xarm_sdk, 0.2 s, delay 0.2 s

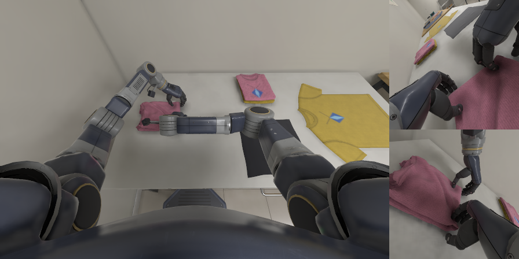R 451 93 821, 1 1 -100, 100 -9 1, 37, tips 15 21 124, 21 73 125, 3 73 125, -12 74 122, -27 76 109. L 604 103 821, 0 0 -100, 0 100 0, 38, tips 15 -20 124, 21 -72 125, 4 -73 126, -13 -74 121, -27 -75 109. Base. Head 0 60. Camera 100 1 1407, 50 0 -87, 0 -100 0
right.set_servo_cartesian([450.6, 93.2, 821.1, 179.7, -0.4, 84.6])
right.set_gripper_position(328)
right.move_thumb(14.9, 20.7, 124.2)
right.move_index(21.4, 72.8, 125.0)
right.move_middle(3.5, 72.7, 124.8)
right.move_ring(-12.4, 73.6, 122.0)
right.move_little(-27.5, 75.7, 108.8)
left.set_servo_cartesian([604.2, 103.4, 821.1, -179.9, 0.0, 179.8])
left.set_gripper_position(333)
left.move_thumb(15.1, -20.2, 124.0)
left.move_index(20.7, -72.5, 124.8)
left.move_middle(3.8, -73.1, 125.7)
left.move_ring(-12.6, -73.7, 121.3)
left.move_little(-27.3, -75.2, 108.9)
base.move(0.0, 0.0, 0.0)
head.move(-0.1, 60.1)

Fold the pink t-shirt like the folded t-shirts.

right.set_servo_cartesian([450.4, 93.7, 818.5, 180.0, -0.3, 84.6])
right.set_gripper_position(272)
right.move_thumb(14.9, 25.7, 124.2)
right.move_index(20.5, 66.8, 125.6)
right.move_middle(4.3, 67.2, 125.6)
right.move_ring(-12.4, 67.6, 122.0)
right.move_little(-27.5, 69.7, 108.8)
left.set_servo_cartesian([603.8, 103.8, 818.6, -179.8, -0.1, 179.8])
left.set_gripper_position(281)
left.move_thumb(14.6, -24.4, 125.0)
left.move_index(20.7, -69.5, 125.9)
left.move_middle(3.8, -67.1, 125.7)
left.move_ring(-12.6, -68.7, 121.3)
left.move_little(-27.3, -70.2, 108.9)
head.move(0.0, 59.9)
